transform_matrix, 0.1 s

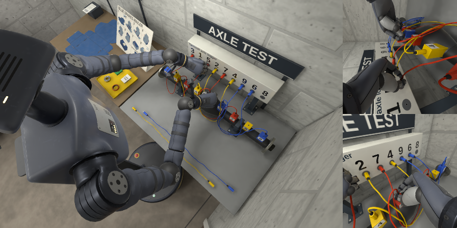R 579 51 186, 42 52 -74, 81 -58 5, 0, tips 19 38 124, 17 56 126, 7 43 70, -10 40 62, -21 39 56. L 620 184 226, 71 20 -68, -27 96 0, 0, tips 19 -38 124, 17 -56 126, 7 -44 70, -10 -40 62, -21 -40 56. Base. Camera 271 -334 1027, 7 42 -91, 88 -46 -14
right matrix: 0.409 0.811 0.418 0.579 0.625 -0.582 0.520 0.051 0.666 0.048 -0.745 0.186; gripper: 0.000; thumb: 0.019 0.038 0.124; index: 0.017 0.056 0.126; middle: 0.007 0.043 0.070; ring: -0.010 0.040 0.062; little: -0.021 0.039 0.056
left matrix: -0.651 -0.270 0.710 0.620 -0.186 0.963 0.196 0.184 -0.736 -0.004 -0.677 0.226; gripper: 0.000; thumb: 0.019 -0.038 0.124; index: 0.017 -0.056 0.126; middle: 0.007 -0.044 0.070; ring: -0.010 -0.040 0.062; little: -0.021 -0.040 0.056
base: 0.000 0.000 0.000

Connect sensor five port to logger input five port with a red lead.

right matrix: 0.445 0.808 0.386 0.583 0.638 -0.589 0.496 0.052 0.628 0.026 -0.778 0.152; thumb: 0.016 0.044 0.122; index: 0.018 0.048 0.124; middle: 0.007 0.043 0.068; ring: -0.010 0.040 0.061; little: -0.021 0.040 0.054
left matrix: -0.630 -0.287 0.722 0.648 -0.192 0.958 0.214 0.201 -0.753 -0.003 -0.658 0.224; thumb: 0.016 -0.049 0.121; index: 0.018 -0.043 0.121; middle: 0.007 -0.044 0.068; ring: -0.010 -0.040 0.060; little: -0.021 -0.040 0.054
